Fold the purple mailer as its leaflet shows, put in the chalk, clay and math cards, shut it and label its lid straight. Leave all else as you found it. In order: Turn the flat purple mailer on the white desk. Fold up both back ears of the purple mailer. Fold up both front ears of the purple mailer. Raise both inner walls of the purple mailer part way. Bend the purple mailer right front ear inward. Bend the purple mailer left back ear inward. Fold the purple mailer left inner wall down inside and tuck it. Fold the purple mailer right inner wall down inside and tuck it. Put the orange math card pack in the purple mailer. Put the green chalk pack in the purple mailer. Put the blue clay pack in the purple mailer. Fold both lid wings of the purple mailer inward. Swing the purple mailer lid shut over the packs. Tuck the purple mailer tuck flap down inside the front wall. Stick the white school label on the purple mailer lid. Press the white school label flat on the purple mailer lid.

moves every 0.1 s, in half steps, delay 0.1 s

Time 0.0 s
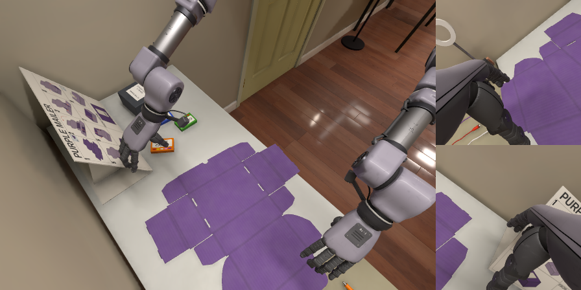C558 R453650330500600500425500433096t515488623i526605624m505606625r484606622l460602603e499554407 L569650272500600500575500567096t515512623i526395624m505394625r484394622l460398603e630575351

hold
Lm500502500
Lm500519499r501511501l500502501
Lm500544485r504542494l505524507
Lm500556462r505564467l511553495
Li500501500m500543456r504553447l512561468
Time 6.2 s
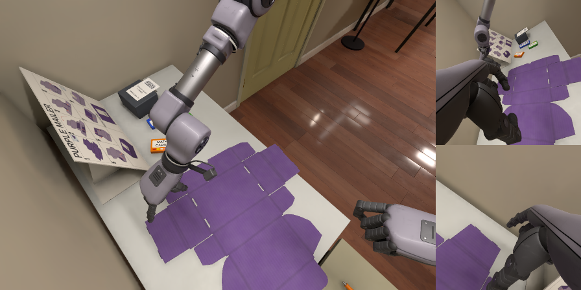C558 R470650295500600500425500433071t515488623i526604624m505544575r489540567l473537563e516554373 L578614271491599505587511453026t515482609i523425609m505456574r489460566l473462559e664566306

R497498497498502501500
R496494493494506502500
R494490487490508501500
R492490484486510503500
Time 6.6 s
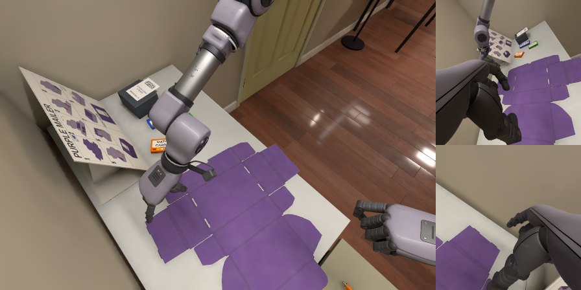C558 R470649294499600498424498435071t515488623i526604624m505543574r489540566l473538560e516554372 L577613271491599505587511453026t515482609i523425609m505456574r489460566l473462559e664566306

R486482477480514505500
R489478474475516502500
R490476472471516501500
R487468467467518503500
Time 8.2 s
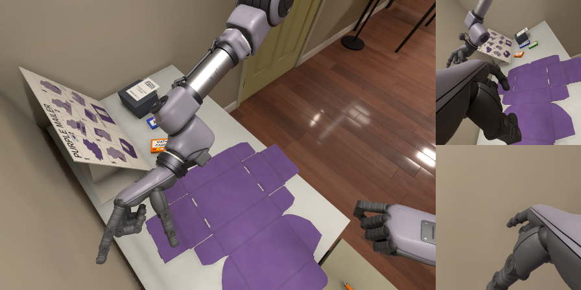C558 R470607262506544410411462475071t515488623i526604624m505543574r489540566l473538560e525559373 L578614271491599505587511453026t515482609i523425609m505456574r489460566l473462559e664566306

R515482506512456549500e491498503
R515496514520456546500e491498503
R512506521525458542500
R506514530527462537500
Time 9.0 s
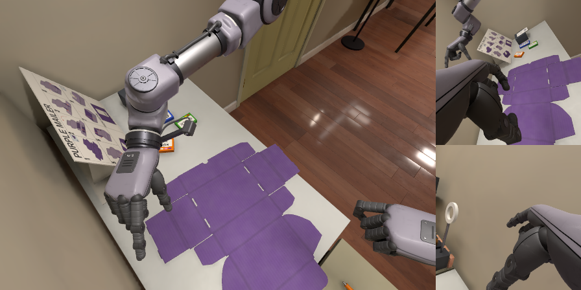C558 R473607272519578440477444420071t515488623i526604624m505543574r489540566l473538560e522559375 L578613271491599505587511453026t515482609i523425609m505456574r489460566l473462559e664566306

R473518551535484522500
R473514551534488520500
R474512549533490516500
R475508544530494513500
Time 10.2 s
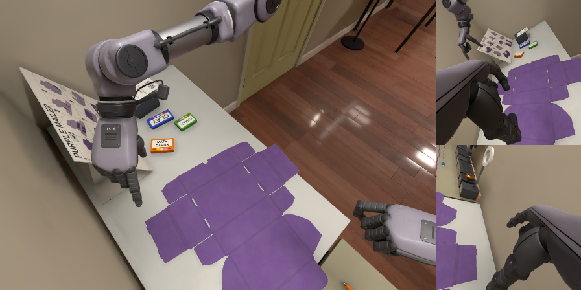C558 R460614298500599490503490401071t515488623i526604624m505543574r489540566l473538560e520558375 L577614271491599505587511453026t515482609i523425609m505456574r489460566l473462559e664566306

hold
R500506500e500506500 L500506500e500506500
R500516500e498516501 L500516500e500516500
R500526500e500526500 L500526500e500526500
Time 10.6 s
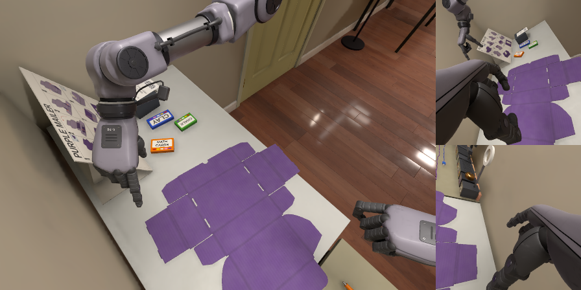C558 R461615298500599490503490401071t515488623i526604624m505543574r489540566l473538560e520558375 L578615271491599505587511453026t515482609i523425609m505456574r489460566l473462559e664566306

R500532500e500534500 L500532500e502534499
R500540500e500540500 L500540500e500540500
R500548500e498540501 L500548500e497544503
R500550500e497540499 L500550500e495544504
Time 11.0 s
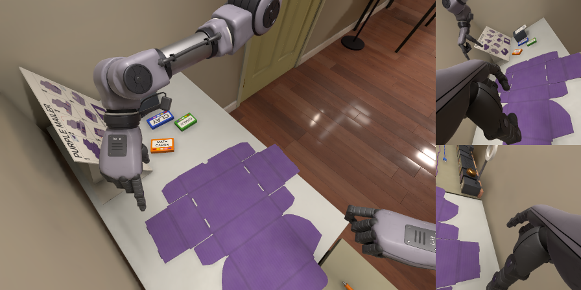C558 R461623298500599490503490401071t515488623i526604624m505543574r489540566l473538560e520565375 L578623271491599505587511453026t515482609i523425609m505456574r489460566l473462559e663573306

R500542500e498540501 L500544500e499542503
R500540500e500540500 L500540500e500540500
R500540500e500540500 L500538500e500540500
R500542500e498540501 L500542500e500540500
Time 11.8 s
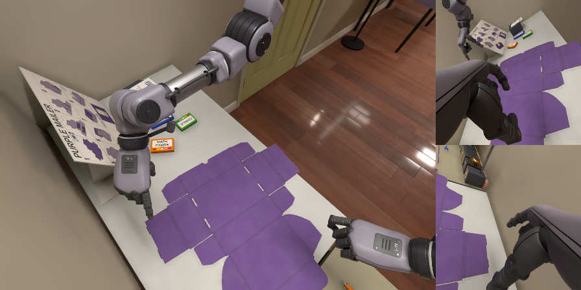C558 R460642297500599490503490401071t515488623i526604624m505543574r489540566l473538560e519583375 L577641271491599505587511453026t515482609i523425609m505456574r489460566l473462559e663591307

R500544500e500542500 L500544500e500542500
R500540500e500542500 L500540500e502540499
R500540500e500542500 L500540500e500540500
R500538500e500540500 L500538500e502538499
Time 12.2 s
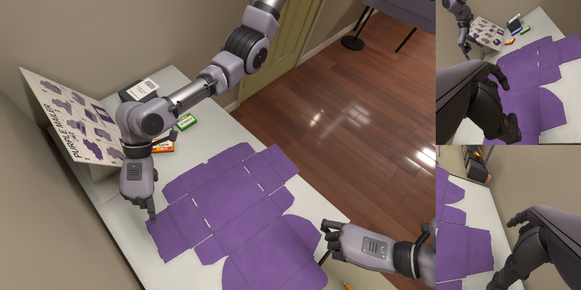C558 R460651297500599490503490401071t515488623i526604624m505543574r489540566l473538560e519592375 L577651271491599505587511453026t515482609i523425609m505456574r489460566l473462559e663601307

R500540500e500540500 L500540500e500540500
R500540500e500542500 L500540500e500540500
R500542500e500542500 L500542500e500542500
R500540500e500542500 L500540500e502540499
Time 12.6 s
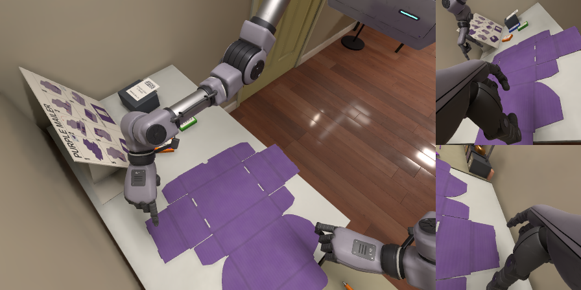C558 R460660297500599490503490401071t515488623i526604624m505543574r489540566l473538560e519601375 L577660271491599505587511453026t515482609i523425609m505456574r489460566l473462559e663610307

R500540500e500542500 L500540500e502540499
R500540500e500540500 L500540500e500540500
R500542500e500542500 L500542500e500542500
R500540500e500542500 L500540500e502540499
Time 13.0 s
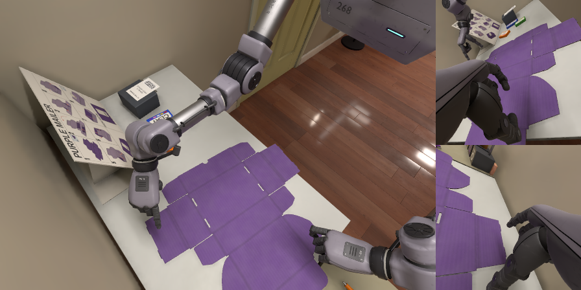C558 R461669298500599490503490401071t515488623i526604624m505543574r489540566l473538560e519610375 L578669271491599505587511453026t515482609i523425609m505456574r489460566l473462559e663619307

R500534500e501542502 L500534500e503538497
R500526500e503540501 L500526500e504532494
R500516500e500526500 L500516500e503522497
L500508500
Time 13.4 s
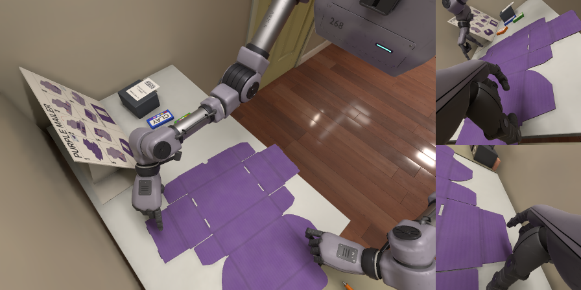C558 R460676298500599490503490401071t515488623i526604624m505543574r489540566l473538560e520619375 L578675271491599505587511453026t515482609i523425609m505456574r489460566l473462559e664627306

hold
R500502500
hold
hold
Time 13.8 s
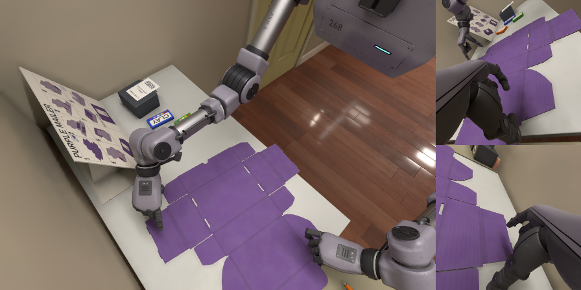C558 R461676298500599490503490401071t515488623i526604624m505543574r489540566l473538560e520620375 L578676271491599505587511453026t515482609i523425609m505456574r489460566l473462559e664628306

R500502500t500501500i499495501 L500502500
R500506500t500504501i499491501 L500504500
R500508500t500508501i499488501 L498508501
R498508501t500510501i499489499 L498510501
R499508503t500511500i499489494 L499510503
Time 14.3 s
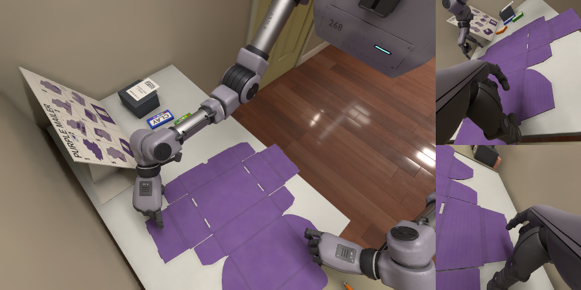C558 R461677298500599490503490401063t515492624i525596626m505543574r489540566l473538560e520620375 L577677271491599505587511453026t515482609i523425609m505456574r489460566l473462559e663628307

R501510502t500511497i499490490 L501508502
R501510502t500511491i499490486 L500508500
R500508500t500511487i499491489 L500510500
R498508501t500510487i500496494 L498510501
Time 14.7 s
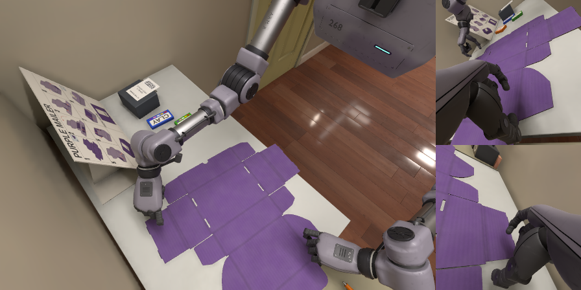C558 R461679298500599490503490401041t515506622i524581616m505543574r489540566l473538560e519620375 L577679272491599505587511453026t515482609i523425609m505456574r489460566l473462559e662629308

R501510502t500505496i500500499 L499510503
R501510502t500505500i499495498m500500499r500500499l500500499 L498508501
R500510500t500500498i500498500m500501500r500501500 L498508501
R500508500t500501498i500499500r500500501 L498508501
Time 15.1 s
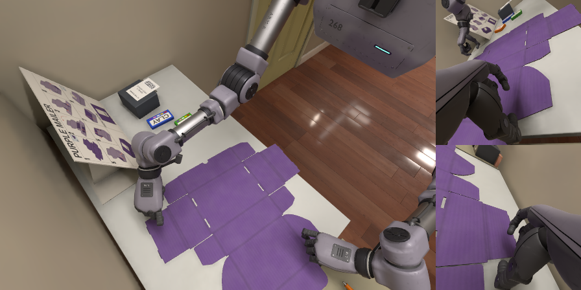C558 R460681298500599490503490401029t515515612i524576610m505543574r489540566l473538560e519620375 L577681272491599505587511453026t515482609i523425609m505456574r489460566l473462559e661630309

R501508502t500503498i500497500m500500499r500500499 L499508503
R501510502t500499498i500501500m500499500r500499500l500500501 L501510502
R500510500t500499500i500500499 L500510500
R498514501t500500499i500502500m500500501r500500501 L498516501
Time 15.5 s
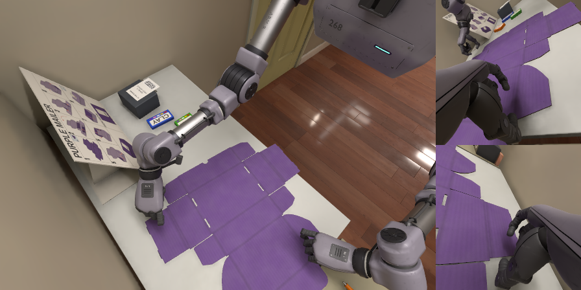C558 R461683298500599490503490401025t516518609i523573609m505544574r489540565l473538559e519620375 L577682272491599505587511453026t515482609i523425609m505456574r489460566l473462559e660631310

R498522501 L498522501
R501532502 L500530500
R500532500 L500534500
R500522500 L500522500
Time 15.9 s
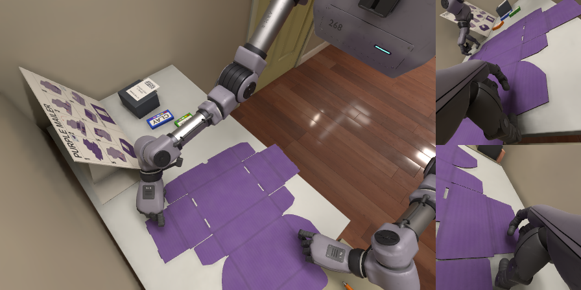C558 R460687299500599490503490401026t516518608i523574609m505543575r489540566l473538560e517618375 L577687272491599505587511453026t515482609i523425609m505456574r489460566l473462559e658632311

hold
hold
hold
R513502495t499500501 L489502499
R522500497 L480500503
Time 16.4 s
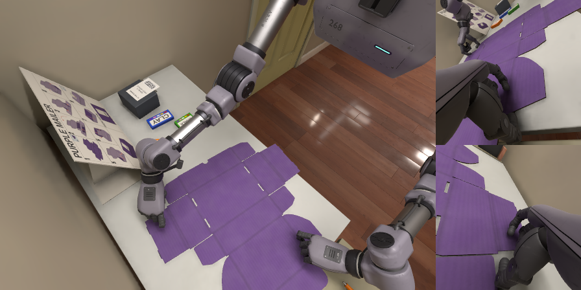C558 R460690298500599490503490401026t516518608i523574609m505543575r489540566l473538560e516617374 L577690272491599505587510453026t516482608i523425609m505456574r489460566l473462559e657633312

R517500513 L488500534
R505500532 L500500570
R500502544 L508500592
R498504545 L509500590
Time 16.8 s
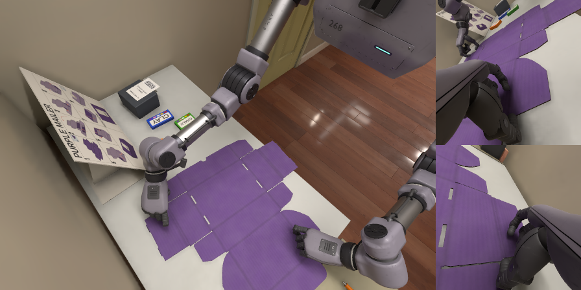C558 R463689301500599490503490401026t514518609i523574609m505543575r489540566l473538560e520622377 L575689279491599505587510452027t515483609i523425609m505456574r489460566l473462559e656635319

R501502540 L507500576
R503502541t502499500 L505502564t501500499
R503504539t502498500 L505500558
R503504541 L504500556t501499499
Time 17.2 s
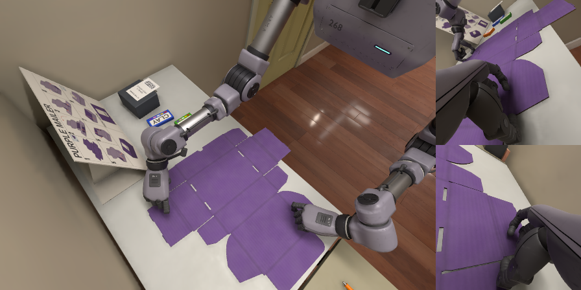C558 R463689310500599490503490401025t514519608i523574609m505543575r489540566l473538560e523627385 L576690296491599505587510453027t515483609i523425609m505456574r489460566l473462559e658636335

R508504554t502498501 L503500539
R512502568499500498500t502498501 L499500517
R519504569t502498501 L492500475
R526504565 L483500438t499498500
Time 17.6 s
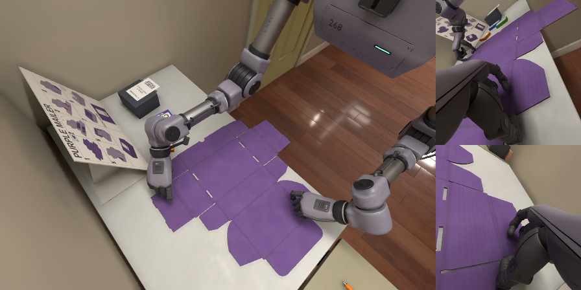C558 R464689321500599490503490401025t515518608i523574609m505543575r489540566l473538560e526632394 L577689304491599505587511453027t516483608i523425609m505456574r489460566l473462559e657636344

R528504552 L477500421
R528504539 L473500427
R524504534 L470500432
R526504533 L468500431
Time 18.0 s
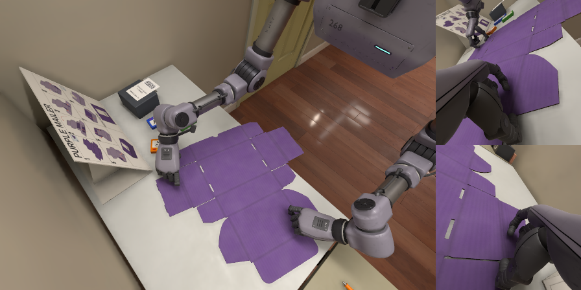C558 R469689332500599490503490401027t515517608i523574609m505543575r489540566l473538560e532637405 L572690289491599505587511452027t516483608i523425609m505456574r489460566l473462559e653638329

R532504531 L464500432
R536504530 L458500432t500498500
R536504530 L453500431
R535504528t502500500 L450500435
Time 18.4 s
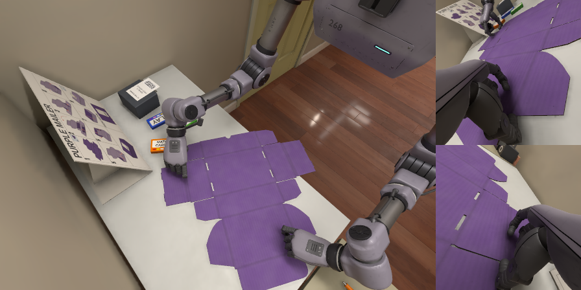C558 R475689339500599490503490401027t515517608i523574609m505543575r489540566l473538560e538640413 L564690274491599505587511452027t515483608i523425609m505456574r489460566l473462559e642638316

R537504528t502501500 L446500442t500497499
R538504525 L444500447
R540502524t502502500 L440500449
R537502521 L444500454
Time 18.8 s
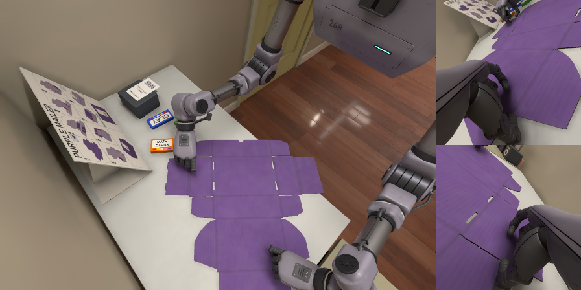C558 R482689345500599490503490401027t515517608i523574609m505543575r489540566l473538560e545641419 L552690260491599506587511452027t515483608i523425609m505456574r489460566l473462559e626636305

R519502519 L471500470t501497500
R503502516t501502500 L499498485
R498500511 L511500496t501500500
Rt499499500 Lt500502500
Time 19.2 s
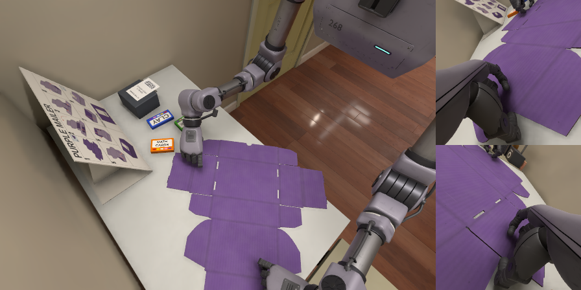C558 R487690349500599490503489401025t517519608i523574609m505543575r489540566l473538560e549641424 L546689253491599505587511452024t515480608i523425609m505456574r489460566l473462559e617632300

R497500499
Rt499499500
L500498500
Rt499500500 L500482500
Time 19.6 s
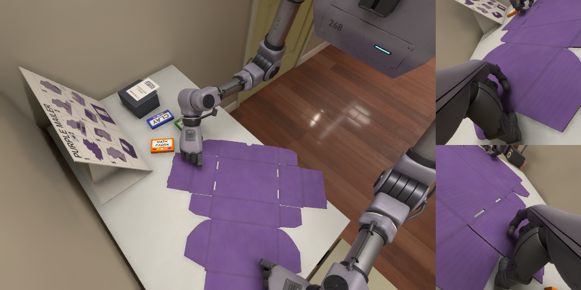C558 R486690350501599489503489401026t516518608i523574609m505543575r489540566l473538560e549641424 L546689253491599505587511453026t515482608i523425609m505456574r489460566l473462559e618632300

L504464505
L515466526
L527478554
L537492576
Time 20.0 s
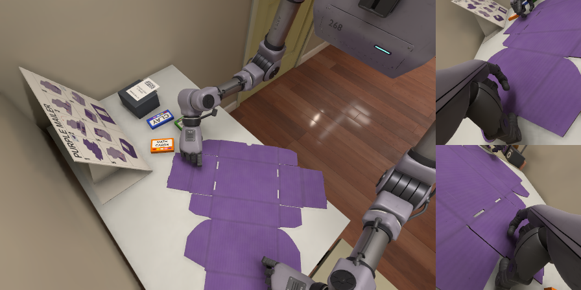C558 R486689349501599489503489401026t515518608i523574609m505543575r489540566l473538560e549641424 L548683255491599505587510452026t515482608i523425609m505456574r489460566l473462559e622634302

L542500585
L544504586
L545506588
L543504589
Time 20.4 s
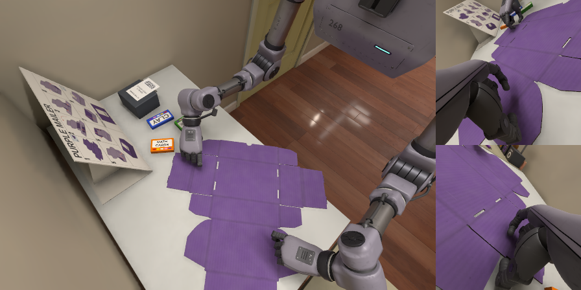C558 R486690350501599489503489401026t515518608i523574609m505543575r489540566l473538560e549641424 L556682273491599505587510453026t515482608i523425609m505456574r489460566l473462559e635639315

L543504589
L544504586
L544506584
L535510573
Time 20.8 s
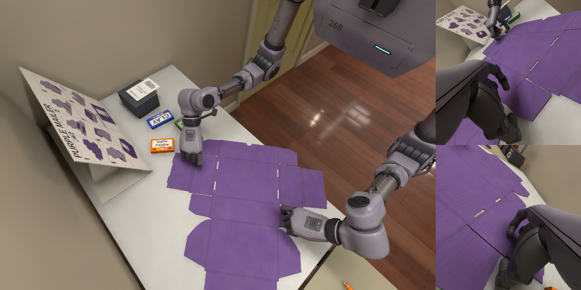C558 R486690350501599489503489401026t515518608i523574609m505543575r489540566l473538560e549641424 L566683292491599505587510453026t515482608i523425609m505456574r489460566l473462559e647640333

L524516551
L513526527
L505530509
L500520500
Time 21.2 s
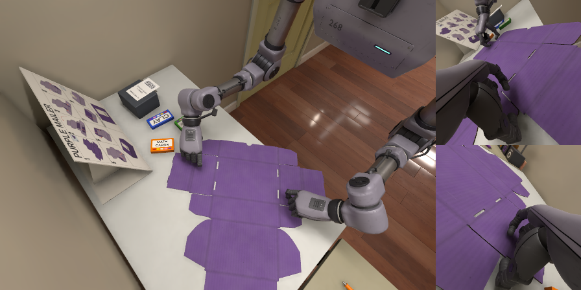C558 R486690350501599490503490401026t515518608i523574609m505543575r489540566l473538560e549641424 L572687304491599505587511453026t515482608i523425609m505456574r489460566l473462559e651638345

hold
hold
hold
R504500499500486500500 L497500503
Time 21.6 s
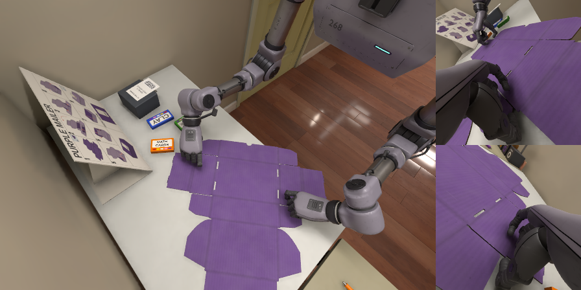C558 R486690350501599489503489401026t515518608i523574609m505543575r489540566l473538560e549641424 L572689304491599505587511453026t515482608i523425609m505456574r489460566l473462559e651638345

R506500500500474500500 L496500506
R506500500500470500500 L494500506
R508500497500470500500 L496500508
R508500497500470500500 L494500508
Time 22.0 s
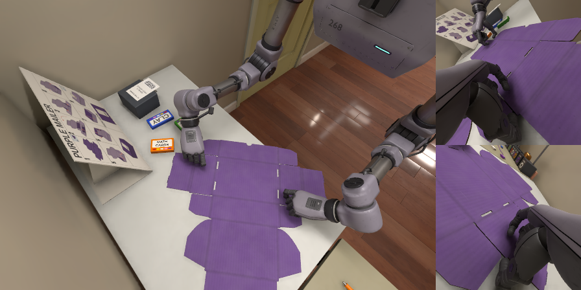C558 R488690350502599490521490403026t515518608i523574609m505543575r489540566l473538560e545641424 L571690305491599505587511453026t515482608i523425609m505456574r489460566l473462559e650638347

R508500499500472500500 L493500504
R517500507500482500500 L487500481
R528500514 L481500456
R535502516t502501500 L479500444t500499500
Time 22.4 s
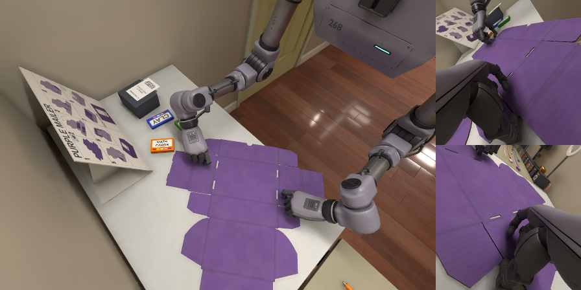C558 R491689351503599490537490408027t514517608i523574609m505543575r489540566l473538560e542641422 L569690303491599505587510452027t516483608i523425609m505456574r489460566l473462559e648639347

R537502517 L474500441
R541502522 L458500434t500499500
R544502525 L443500426
R542502524t502502500 L432500430t499498500
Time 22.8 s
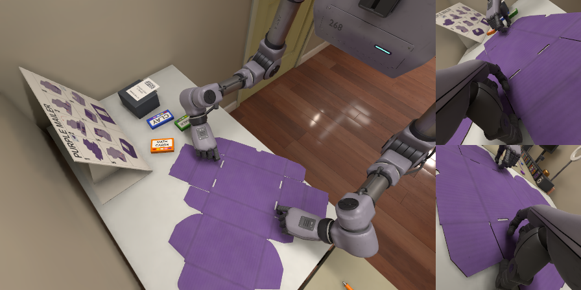C558 R499690355503599490537490408027t515517608i523574609m505543575r489540566l473538560e549641427 L562690289491599505587510452028t516484608i523425609m505456574r489460566l473462559e642640333

R536502519t502502500 L426500437
R529500516t502502500 L421500447t500497500
R523500513t502502500 L419500454t500497500
R520502508 L419500460
